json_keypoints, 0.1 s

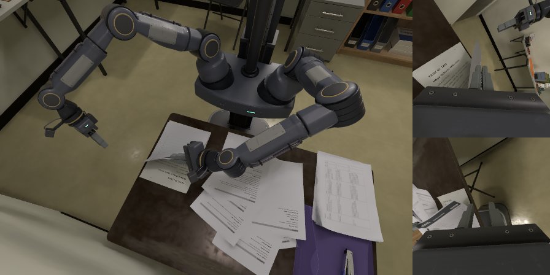R 555 -443 132, 14 43 -89, -26 -85 -45, 31. L 536 -147 165, -1 -87 -49, -57 -40 72, 2. Base. Camera 778 60 834, -46 -17 -87, -32 95 -1
{"right": {"points": [538.9, -494.8, 239.1, 561.9, -421.0, 143.7, 548.4, -464.5, 120.6]}, "left": {"points": [538.2, -42.9, 223.8, 530.3, -151.7, 172.6, 542.6, -143.2, 157.1]}, "base": [0.0, 0.0, 0.000]}

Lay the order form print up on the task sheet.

{"right": {"points": [538.9, -495.0, 239.0, 561.9, -421.2, 143.7, 548.4, -464.6, 120.5]}, "left": {"points": [561.7, -38.6, 195.7, 556.1, -140.9, 132.5, 565.5, -130.6, 118.1]}}
